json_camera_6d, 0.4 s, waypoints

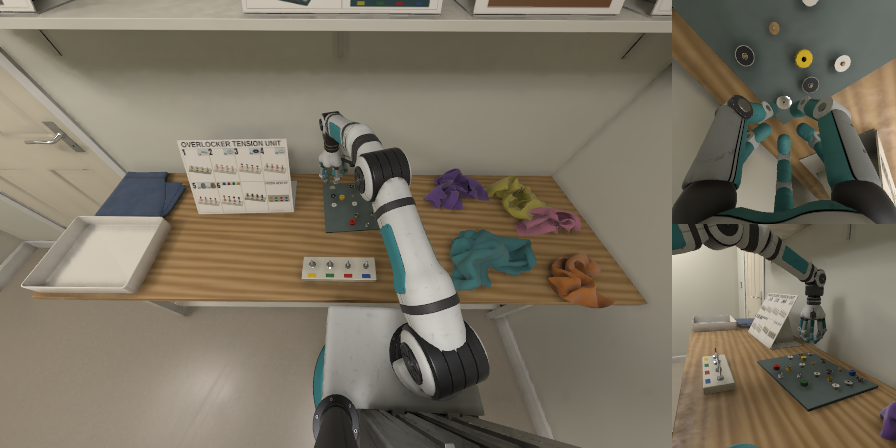R -16 -207 984, 0 57 82, -100 5 -4, 35, tips 0 -26 147, 24 -8 147, 15 20 147, -15 21 146, -24 -8 146. Camera 782, 0 -56 -83
{"arm": {"position": [-0.016, -0.207, 0.984], "rotation": [0.065, 0.822, -0.566, -0.998, 0.051, -0.040], "gripper": 0.035, "thumb": [0.000, -0.026, 0.147], "index": [0.024, -0.008, 0.147], "middle": [0.015, 0.020, 0.147], "ring": [-0.015, 0.021, 0.146], "little": [-0.024, -0.008, 0.146]}}

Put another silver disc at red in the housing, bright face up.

{"arm": {"position": [-0.016, -0.172, 1.036], "rotation": [0.065, 0.822, -0.566, -0.998, 0.051, -0.040], "gripper": 0.035, "thumb": [0.000, -0.026, 0.147], "index": [0.024, -0.008, 0.147], "middle": [0.015, 0.020, 0.147], "ring": [-0.015, 0.021, 0.146], "little": [-0.024, -0.008, 0.146]}}
